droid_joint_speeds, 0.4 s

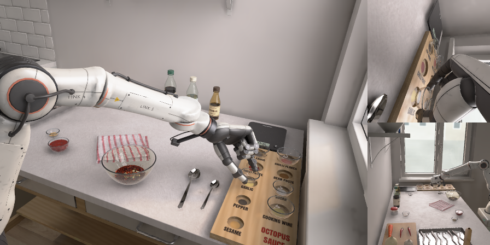R joints 23 18 98 -73 31 14, 657 -396 55, -12 -70 -71, 99 -17 1, 34, tips 22 29 177, 22 105 178, 9 64 89, -14 60 80, -31 59 72. Torso joints 285. Base. Camera -87 -526 568, 81 40 -44, 46 -88 5

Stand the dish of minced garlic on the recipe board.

[0.00, 0.03, 0.04, -0.12, -0.04, 0.15, 0.86, 0.000, 0.000, 0.000, 0.000, 0.000, 0.000, 0.000, 0.000, 0.000, 0.000, 0.000, 0.000, 0.000, 0.000, 0.000, 0.000, 0.000, 0.000, 0.000]
